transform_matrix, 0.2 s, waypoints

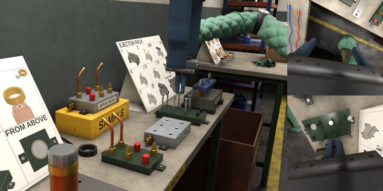R 616 -273 101, 0 0 -100, 98 -17 0, 9. L 515 453 351, 0 0 -100, 0 -100 0, 110. Camera 465 835 403, 25 -93 -28, -96 -27 4
right matrix: 0.173 0.985 0.001 0.616 0.985 -0.173 -0.004 -0.273 -0.004 0.002 -1.000 0.101; gripper: 0.009
left matrix: 1.000 0.000 -0.002 0.515 0.000 -1.000 0.000 0.453 -0.002 0.000 -1.000 0.351; gripper: 0.110

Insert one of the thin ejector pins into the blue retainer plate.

right matrix: 0.173 0.985 -0.003 0.616 0.985 -0.173 -0.011 -0.274 -0.011 -0.001 -1.000 0.130; gripper: 0.000
left matrix: 1.000 0.000 -0.001 0.515 0.000 -1.000 0.001 0.453 -0.001 -0.001 -1.000 0.351
